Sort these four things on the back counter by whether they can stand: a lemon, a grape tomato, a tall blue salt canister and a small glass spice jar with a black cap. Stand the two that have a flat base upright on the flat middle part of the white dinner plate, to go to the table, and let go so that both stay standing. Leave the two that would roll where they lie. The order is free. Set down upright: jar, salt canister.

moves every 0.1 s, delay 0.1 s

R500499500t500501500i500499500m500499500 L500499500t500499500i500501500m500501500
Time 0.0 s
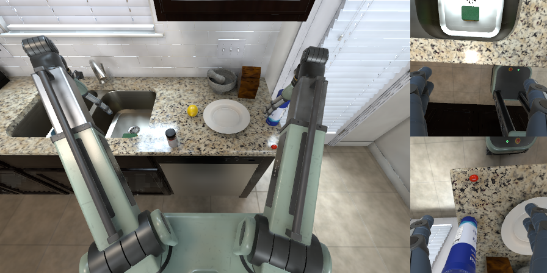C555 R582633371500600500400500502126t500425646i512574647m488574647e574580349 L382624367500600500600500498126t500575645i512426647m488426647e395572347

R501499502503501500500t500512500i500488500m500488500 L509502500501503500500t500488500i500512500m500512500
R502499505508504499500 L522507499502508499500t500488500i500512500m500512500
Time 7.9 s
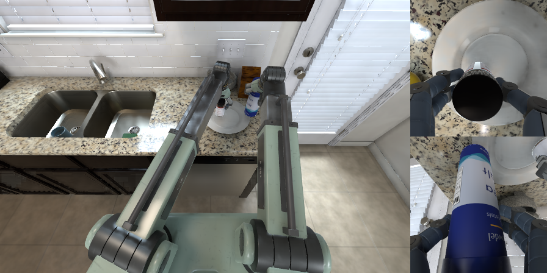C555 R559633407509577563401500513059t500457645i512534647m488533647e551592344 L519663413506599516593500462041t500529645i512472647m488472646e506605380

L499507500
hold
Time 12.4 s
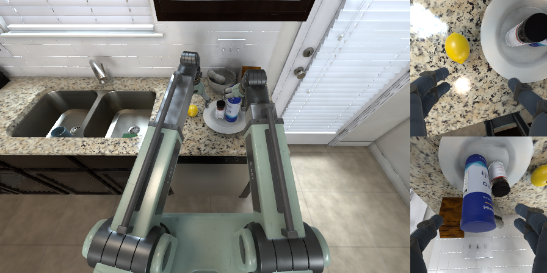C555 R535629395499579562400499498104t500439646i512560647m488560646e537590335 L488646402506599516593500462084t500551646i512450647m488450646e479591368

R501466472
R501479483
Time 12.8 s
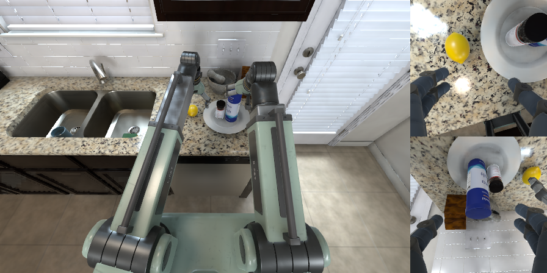C555 R535618386499579562400499498104t500439646i512560647m488560646e537581326 L488646402506599516593500462084t500551646i512450647m488450646e479591368

hold
hold
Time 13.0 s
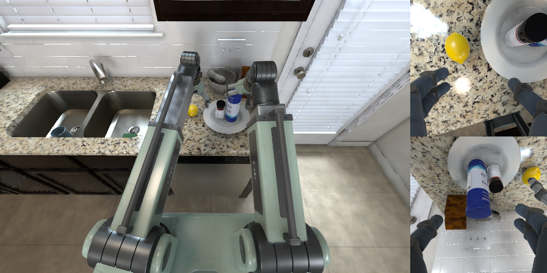C555 R535618385499579562400499498104t500439646i512560647m488560646e537581325 L488646402506599516593500462084t500551646i512450647m488450646e479591368

hold
hold
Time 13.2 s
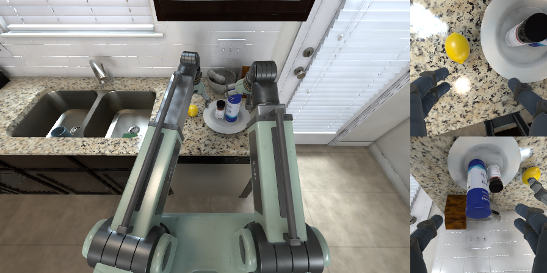C555 R535618385499579562400499498104t500439646i512560647m488560646e537580325 L488646402506599516593500462084t500551646i512450647m488450646e479591368

hold
hold
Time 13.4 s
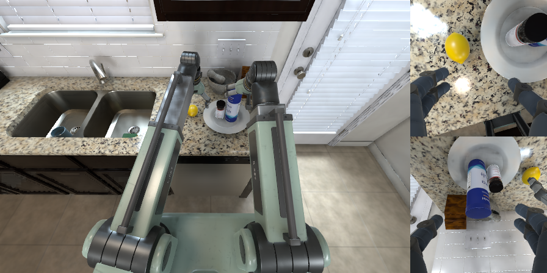C555 R535618385499579562400499498104t500439646i512560647m488560646e537580325 L488646402506599516593500462084t500551646i512450647m488450646e479591368

hold
hold
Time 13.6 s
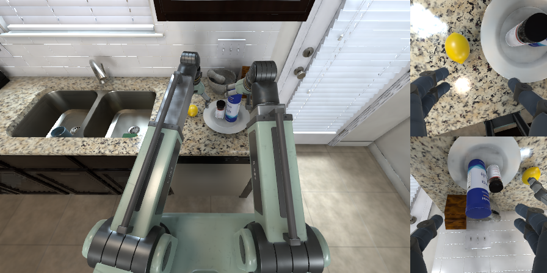C555 R535618385499579562400499498104t500439646i512560647m488560646e537580325 L488646402506599516593500462084t500551646i512450647m488450646e479591368

hold
hold
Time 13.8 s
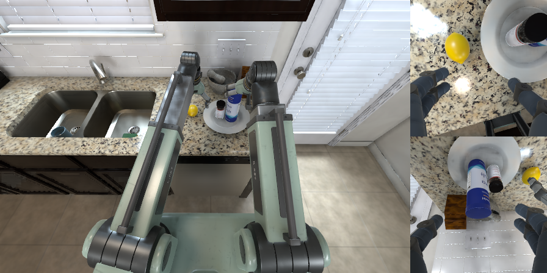C555 R535618385499579562400499498104t500439646i512560647m488560646e537580325 L488646402506599516593500462084t500551646i512450647m488450646e479591368

done
